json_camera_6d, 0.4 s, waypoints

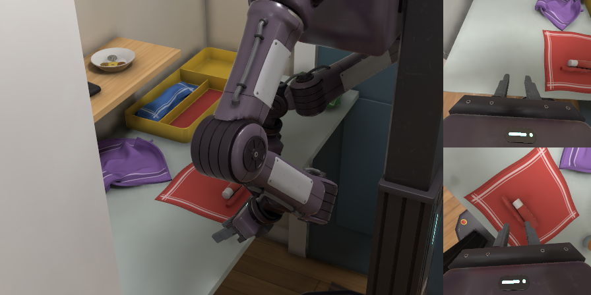R 66 56 1584, -25 77 58, -47 -62 62, 33. L 4 176 1406, -59 42 69, 48 -50 72, 33. Base. Camera 995, -3 -83 -55
{"right": {"position": [0.066, 0.056, 1.584], "rotation": [-0.845, 0.118, -0.522, -0.472, -0.622, 0.624], "gripper": 0.033}, "left": {"position": [0.004, 0.176, 1.406], "rotation": [-0.643, -0.760, -0.092, 0.484, -0.497, 0.720], "gripper": 0.033}, "base": [0.000, 0.000, 0.000]}

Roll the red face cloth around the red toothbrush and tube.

{"right": {"position": [0.098, 0.038, 1.608], "rotation": [-0.914, -0.210, -0.346, -0.092, -0.725, 0.683], "gripper": 0.033}, "left": {"position": [0.005, 0.176, 1.408], "rotation": [-0.643, -0.760, -0.092, 0.484, -0.497, 0.720], "gripper": 0.033}, "base": [0.000, 0.000, 0.000]}
